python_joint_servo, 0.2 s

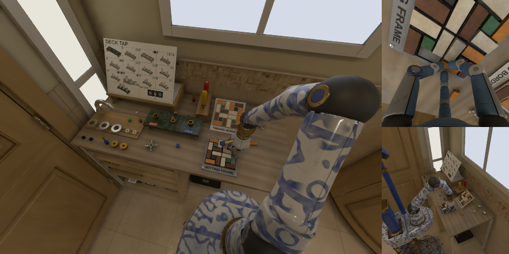R joints 14 36 24 121 -29 30 32, 445 50 33, -1 0 -100, 100 1 -1, 13, tips 0 -12 145, 14 7 145, -14 5 146. Torso joints 586. Base. Camera 11 170 753, 58 15 -80, 25 -97 0
arm.servo_j([0.236, 0.624, 0.427, 2.107, -0.504, 0.515, 0.555])
arm.gripper.move(0.013)
arm.move_thumb(0.000, -0.012, 0.145)
arm.move_index(0.014, 0.007, 0.145)
arm.move_middle(-0.014, 0.005, 0.146)
torso.move(0.586)
base.move(0.000, 0.000, 0.000)

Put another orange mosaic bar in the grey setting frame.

arm.servo_j([0.229, 0.629, 0.421, 2.107, -0.509, 0.513, 0.561])
arm.move_thumb(0.000, -0.018, 0.146)
arm.move_index(0.015, 0.009, 0.145)
arm.move_middle(-0.014, 0.008, 0.145)
